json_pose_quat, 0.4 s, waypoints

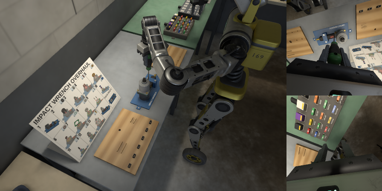R 329 -430 190, 0 0 -100, -77 -64 0, 46. L 405 251 255, -1 1 -100, 43 90 0, 32. Base. Camera 126 927 911, 26 -56 -79, -91 -42 0
{"right": {"position": [0.329, -0.430, 0.190], "rotation": [0.001, 0.905, -0.425, 0.002], "gripper": 0.046}, "left": {"position": [0.405, 0.251, 0.255], "rotation": [0.004, -0.223, -0.975, -0.003], "gripper": 0.032}, "base": [0.000, 0.000, 0.000]}

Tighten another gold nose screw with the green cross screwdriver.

{"left": {"position": [0.385, 0.262, 0.254], "rotation": [0.003, 0.100, -0.995, -0.002], "gripper": 0.000}}
